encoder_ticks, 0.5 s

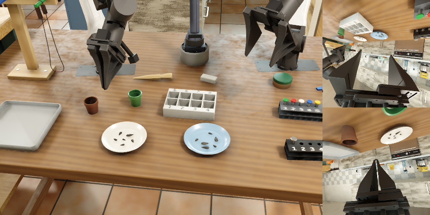R joints 31 -35 144 31 127 36, 305 -249 104, 75 -25 -61, 32 95 1, 5. L joints 26 -43 138 34 72 -15, 264 153 150, 52 -60 -60, 76 65 1, 75. Camera 1050 -64 598, -79 -5 -61, -2 100 -4
2397,1645,3684,2406,3490,2454,5,2345,1560,3622,2435,2866,1881,75

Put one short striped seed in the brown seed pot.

2223,1546,3729,2434,3377,2350,4,2345,1560,3622,2435,2866,1881,74
